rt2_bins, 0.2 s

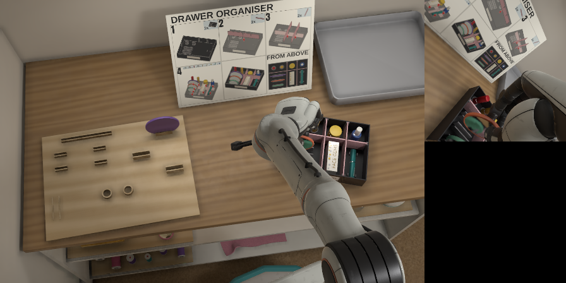R 494 -186 145, -23 -33 -92, 87 -50 -3, 3, tips 21 55 176, 30 79 177, 6 79 175, -14 57 94, -30 56 85. Base. Camera 55 246 1391, 38 -15 -91, -39 -92 -1

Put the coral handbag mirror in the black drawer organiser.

0 122 114 116 129 128 126 255 128 128 128 128 128 128 128 128 128 128 128 128 128 128 128 128 128 128
